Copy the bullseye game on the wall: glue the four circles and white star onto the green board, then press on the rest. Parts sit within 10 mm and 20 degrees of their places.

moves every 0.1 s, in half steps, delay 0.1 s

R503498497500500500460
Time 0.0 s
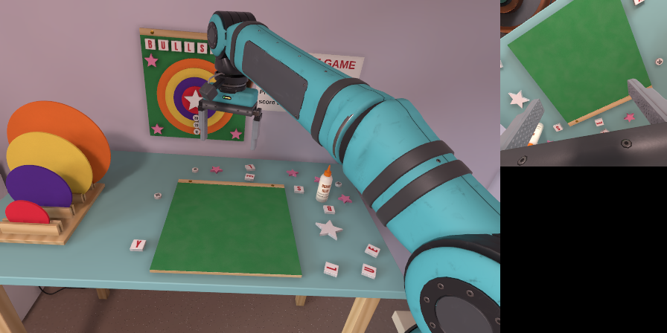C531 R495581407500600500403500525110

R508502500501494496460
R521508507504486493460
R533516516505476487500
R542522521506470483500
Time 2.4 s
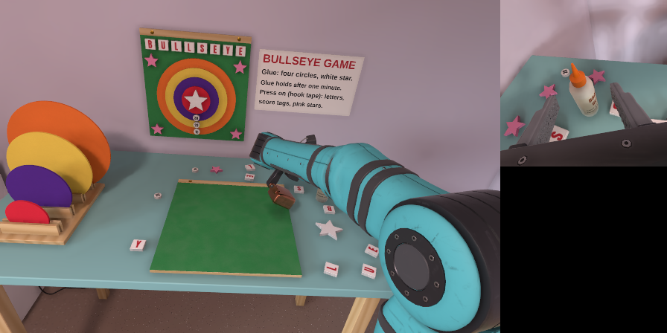C531 R567624448578551537543500410068

R500498498500500500500
hold
R502500499
R509504506
R518510512
R532520522500500498500
R541526524
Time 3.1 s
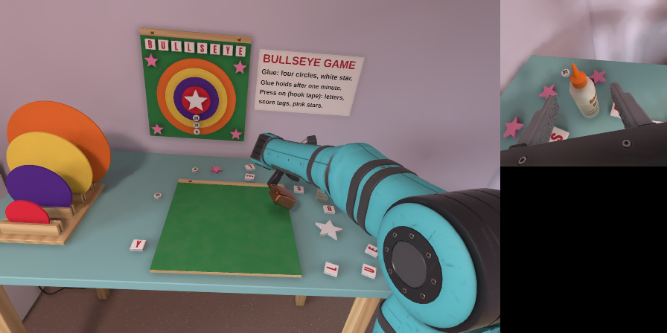C531 R568625449578551537543500410068

R540526520
R532518514500500500500
R519508507
R510502502
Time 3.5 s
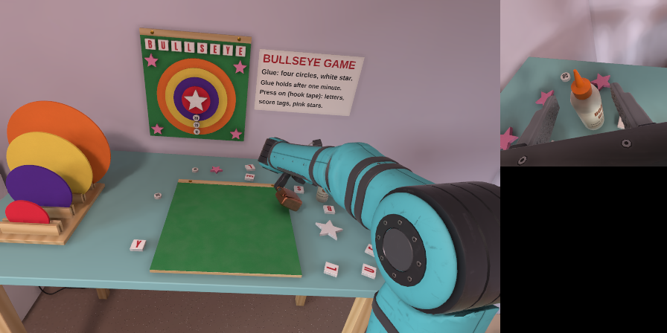C531 R573629452578550537543500410068

hold
R500498498500500500460
R500498498500500500460
R500498498500500500460
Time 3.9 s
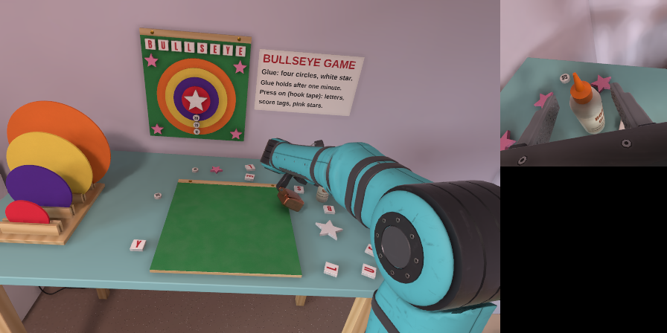C531 R575630453578550537543500410064

R500498498500500500460
R500498498500500500490
R500498498500500500490
R500498498500500500490
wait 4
R501482496
R499468496499502504500
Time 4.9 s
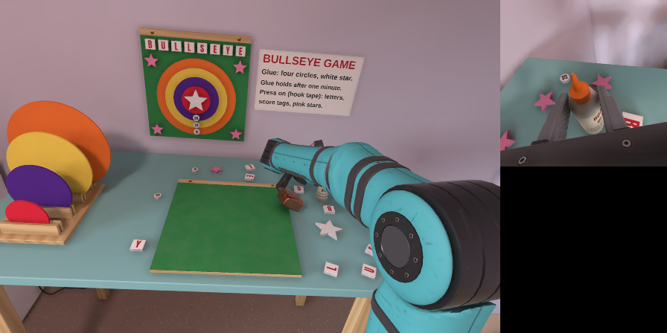C531 R574630453578550536543499409036

R485458486490508514500
R467462475481518526500
R440478461464528547500
R416494449451536566500
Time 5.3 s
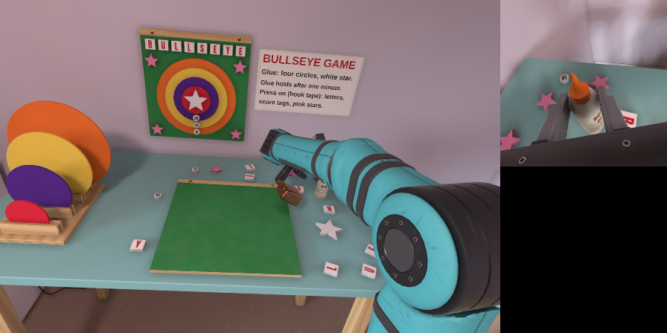C531 R572625451576557531539498408035

R395508440441538582500
R382516436438538594500
R374520434439532600500
R371520436442528605500
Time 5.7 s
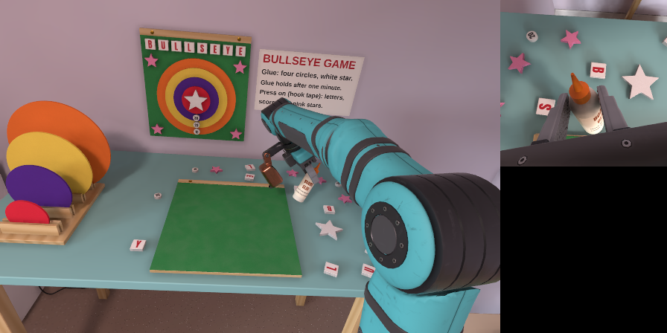C531 R557626443549587497524483405035

R369518437449524609500
R370514442456522613500
R371512446463520617500
R376512449471520619500
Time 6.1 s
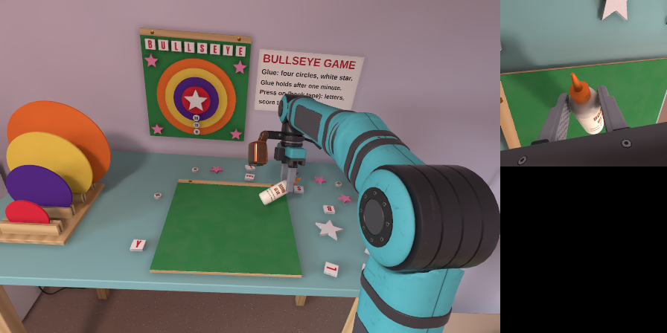C531 R536630433491593465526468409035

R385514456480518617500
R398518461488518608500
R423522471494516583500
R449526479498514557500
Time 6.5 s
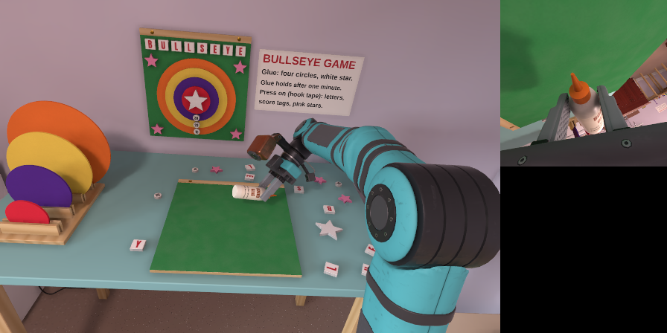C531 R516632425435563458536476410035

R474520490
R489512493
hold
R501500496500500502500
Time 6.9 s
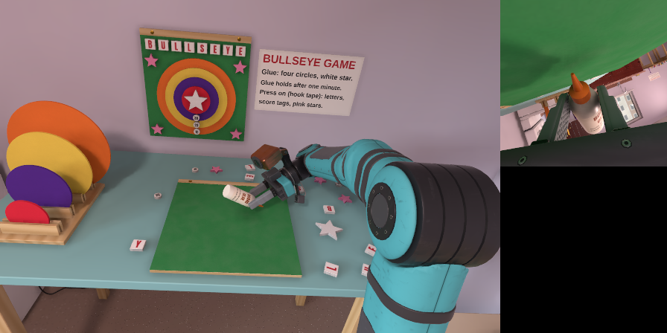C531 R509636423419544462535484408035

hold
hold
R500508498
R500520498
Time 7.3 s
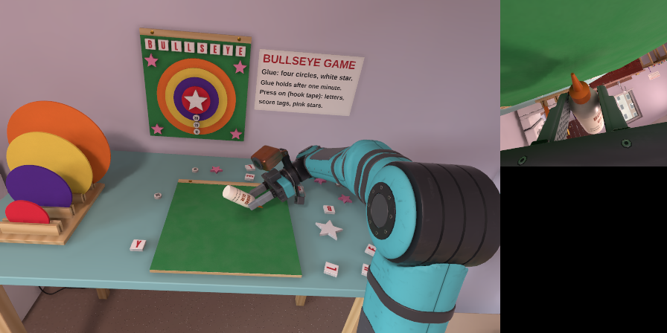C531 R509636423419543462535484408035

R500526498
R500522498
R505512489
R510504478
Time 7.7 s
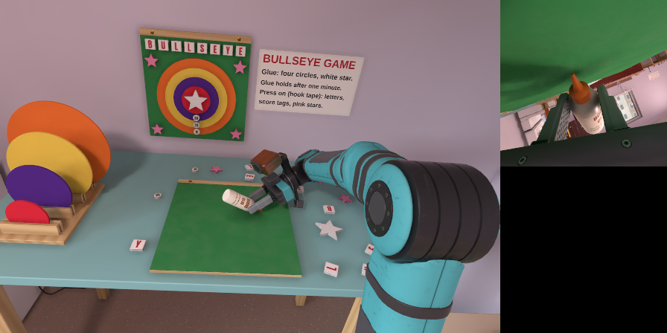C531 R509640423419543461535484408035

R516500467
R518498461
R518498461
R518498461
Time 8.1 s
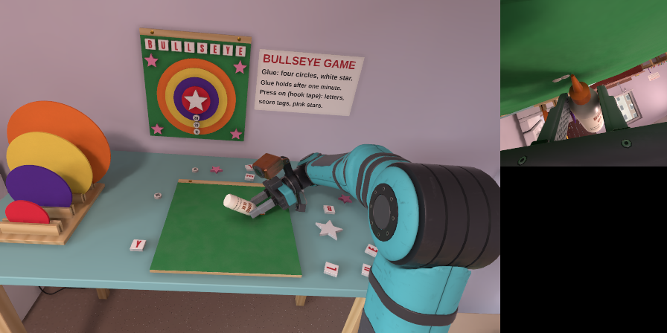C531 R511641419419544462535485408036

R517498463
R517498465
R512498476
hold
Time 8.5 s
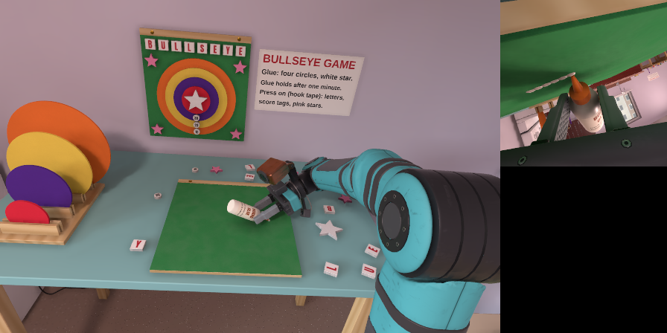C531 R514641413419544462535485408036

R501498494
hold
hold
R502484499
R508470502499498494500
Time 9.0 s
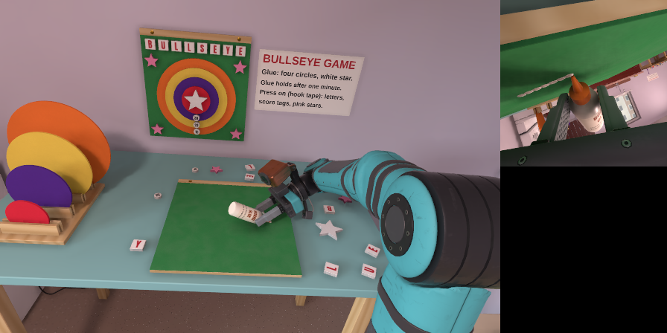C531 R515641412419544461535484408036

R526456512500494473500
R550452524501488447500
R577458539506484417500
R598464553513482396500
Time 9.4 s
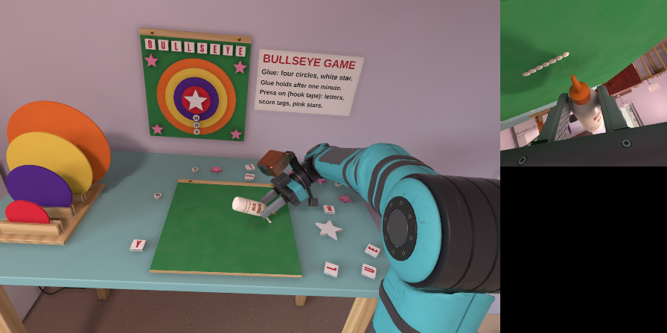C531 R519635414429557458536478409036

R612470562523482386500
R621472569533482382500
R624472573542478385500
R626470576550476387500
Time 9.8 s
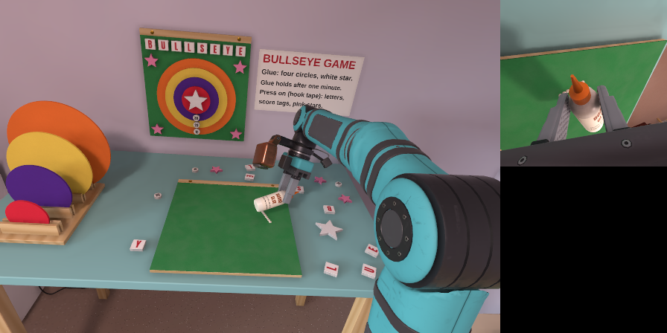C531 R537631424481591463528469409036

R625468580557470392500
R624466584562466396500
R619468585565460401500
R613472585568456407500
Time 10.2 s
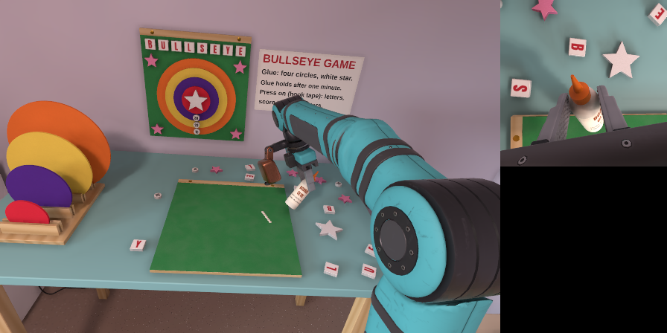C531 R558627437542590495527482405036

R595484576562454422500
R577498564552458437500
R548516540535468459500
R525530523518480476500
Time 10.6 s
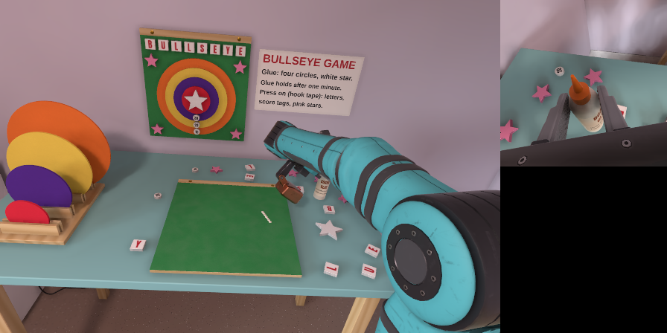C531 R573624450573559535544498410036

R511530507
R504526501503496497500
hold
hold
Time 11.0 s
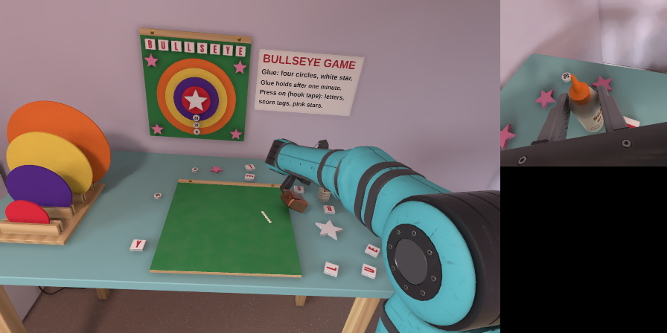C531 R575629452574552542550500413035

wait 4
R503498497
hold
hold
R501498496500500500532
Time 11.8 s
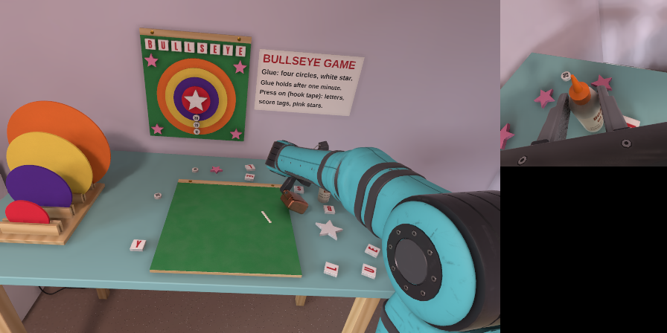C531 R575630452574552543550500413035

hold
hold
hold
R495492495
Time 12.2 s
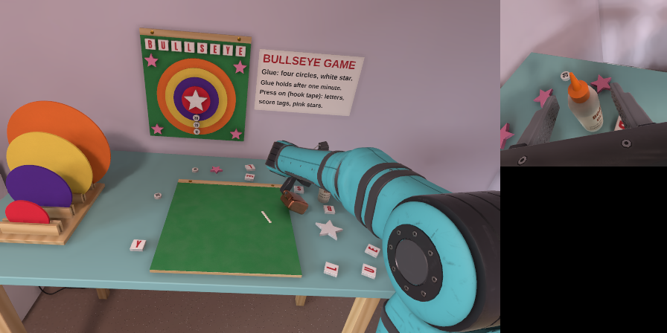C531 R575630452574552543550500413067

R482482488
R458466477504504507474
R430448467512512519500
R406434465524526539500
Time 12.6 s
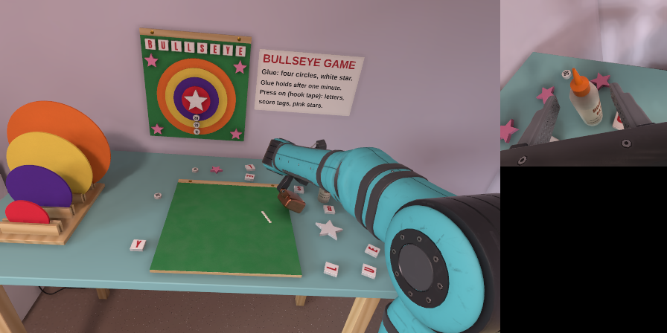C531 R572627450574553542549501413055

R388424469535544560500
R380424477543558576500
R378424485545568587500
R377430489542574588500
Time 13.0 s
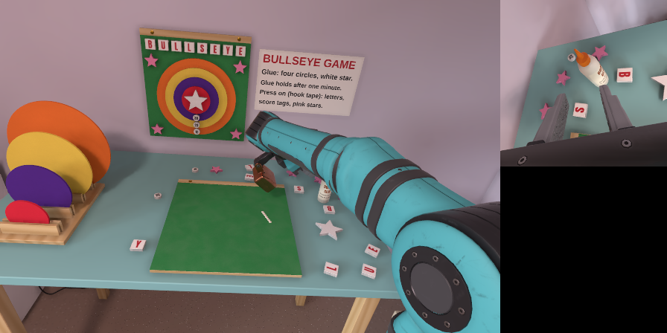C531 R553616445563568537521531407041

R372434492538578588500
R365442496533582586500
R354448498526586587500
R344454499519588585500
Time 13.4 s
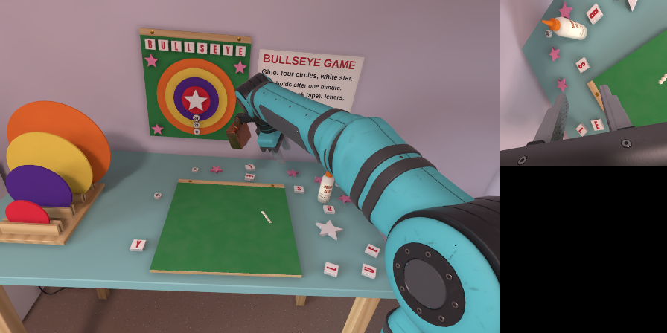C531 R532605444540586531461546420041

R335458501511592583500
R325464501505592581500
R318468505497594582500
R312470504489594580500
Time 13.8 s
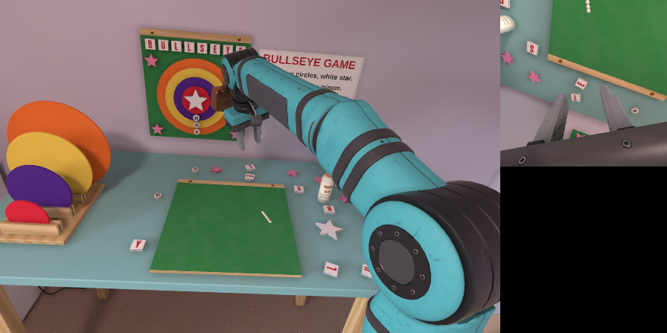C531 R505599444511596524412521457041

R307472505481594578500
R310474503473594576500
R312476502467594576500
R321476502459592575500
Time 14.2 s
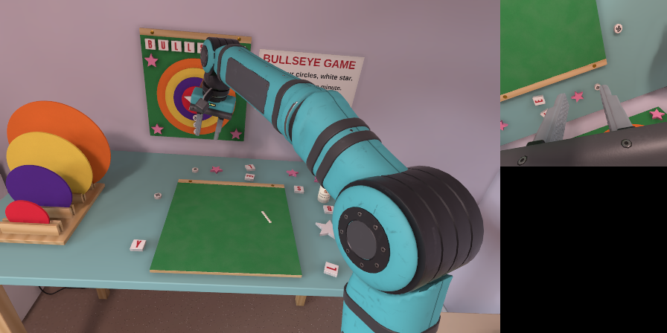C531 R474595445479596517403478509041

R327476499452588573500
R338476498442584570500
R349478496434580570500
R360480493428576569500
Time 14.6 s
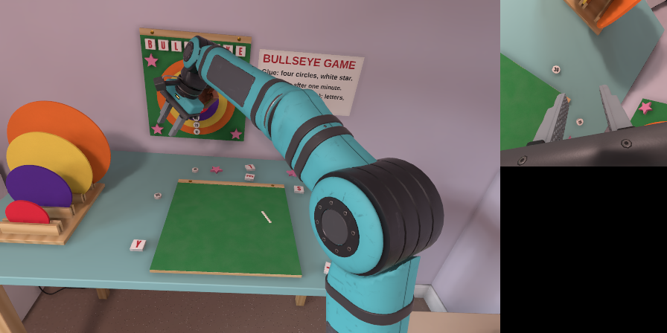C531 R446592445449585510435454561041

R370484491422572566500
R375490488419564561500
R373498490418556556500
R383508492429542545500
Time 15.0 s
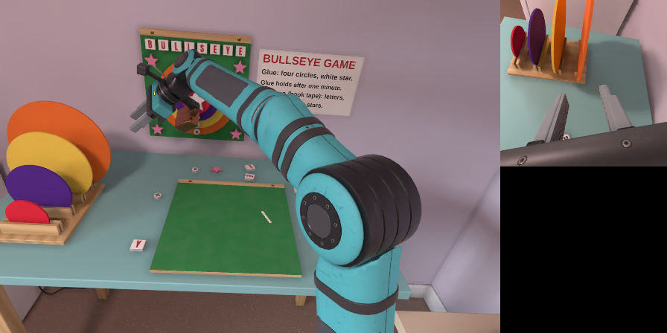C531 R424589444424565502481474595041

R404514495452526529500
R439512496475512517500
R470508497490504508500
R490502498497502503500
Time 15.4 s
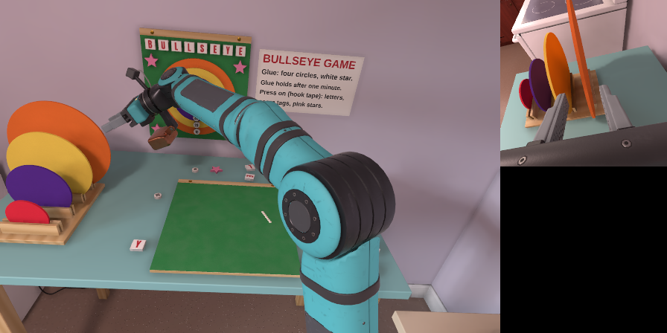C531 R409592443414551499498499600041

hold
hold
hold
R484508498
R466518498
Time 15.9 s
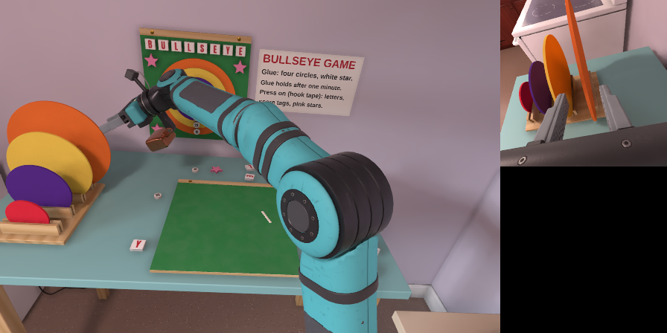C531 R408592443414550499499500600041

R451526498
R449526498
R466516498
hold
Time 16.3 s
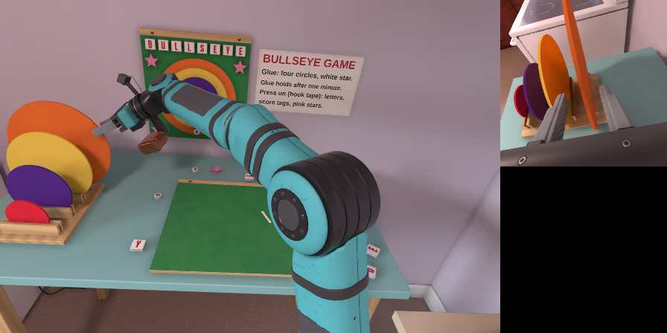C531 R401596443414551499499500600041

hold
hold
R501496496501500502460
R501498496500500502460
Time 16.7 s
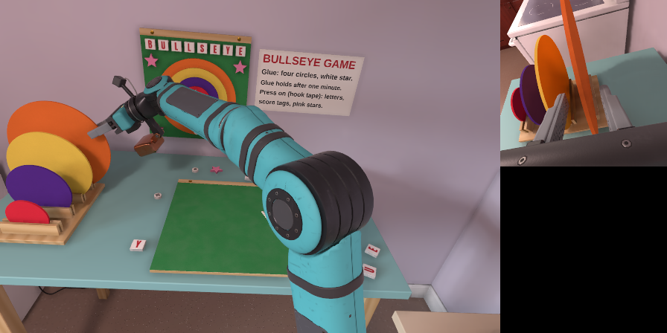C531 R399597443414550499499500600041

R501496496500500500471
hold
hold
hold
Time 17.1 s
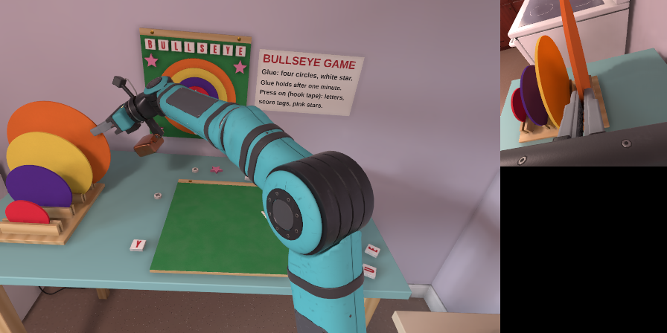C531 R399597443413550499499500600004

R502498499
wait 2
R500480498
R501458496
R505422497
R513396497500502502500
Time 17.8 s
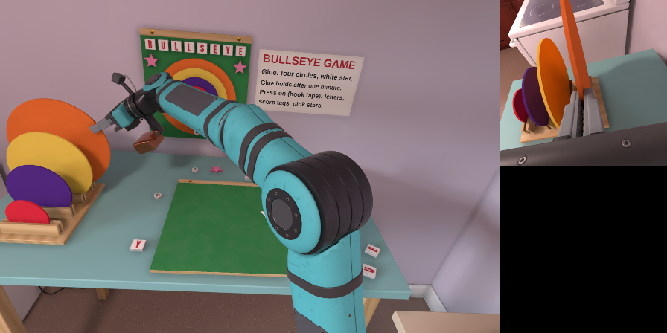C531 R399594443414551499499500600004

R544392496492506500500
R581406497484510498500
R627438496474516496500
R658466495468520494500
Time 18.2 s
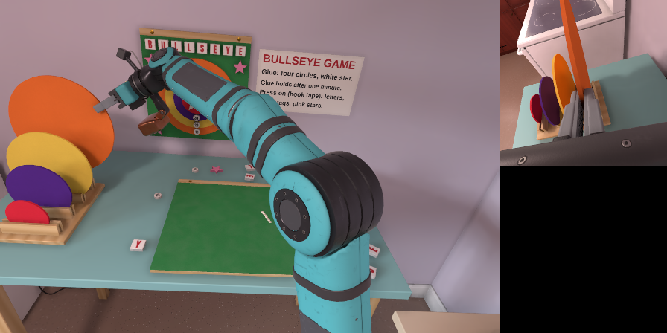C531 R407578443414552499502505600004

R675492493465522493500
R680504488465522493500
R680510478465520493500
R677512465466520494500
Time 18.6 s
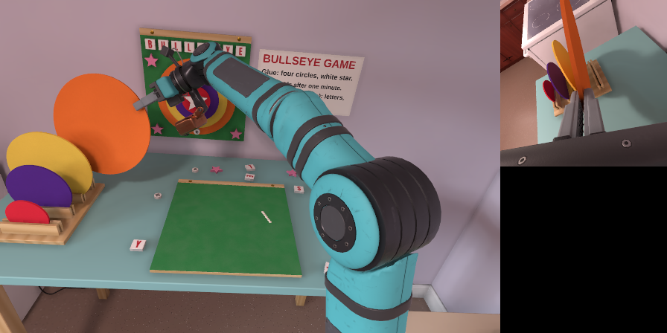C531 R435577442416554499515524596004

R674512445470518495500
R667512429472518495500
R664516418468520496500
R661524414458526494500
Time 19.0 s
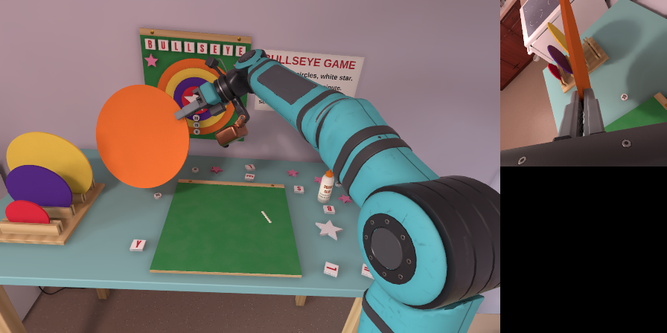C531 R463579434417556499526540588004

R662532418444534493500
R663540422432542492500
R663548429419550493500
R660558434413554495500
